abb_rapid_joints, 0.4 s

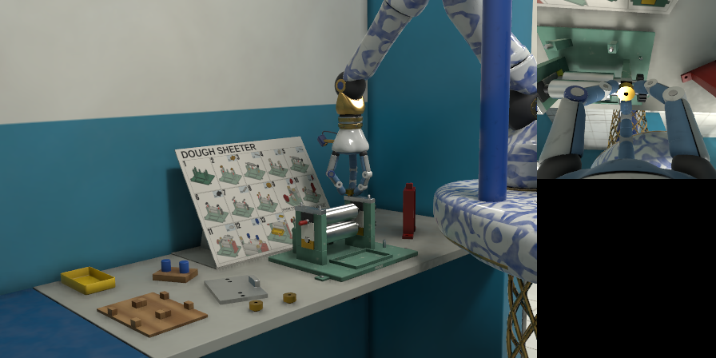R joints -84 29 -36 119 26 40 118, 291 323 153, 0 0 -100, 7 -100 0, 25, tips 0 -21 146, 17 11 145, -17 9 146. Torso joints 588. Base. Camera -1122 774 407, 97 -17 -15, -18 -98 -3
MoveAbsJ [-84.4,28.6,-35.8,118.6,25.7,40.1,117.7], vmax, fine, tool0;
g_MoveTo 24.9;
Set_thumb [0.0,-21.4,146.0];
Set_index [17.2,10.7,145.5];
Set_middle [-17.4,9.4,145.7];
Set_torso [588.4];
Set_base [0.0,0.0,0.0];

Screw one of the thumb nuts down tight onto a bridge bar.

MoveAbsJ [-72.3,25.8,-21.4,118.5,15.1,37.9,71.0], vmax, fine, tool0;
g_MoveTo 32.9;
Set_thumb [0.0,-25.1,146.5];
Set_index [21.1,12.2,146.3];
Set_middle [-21.5,12.1,145.9];
Set_base [0.0,-0.2,0.0];
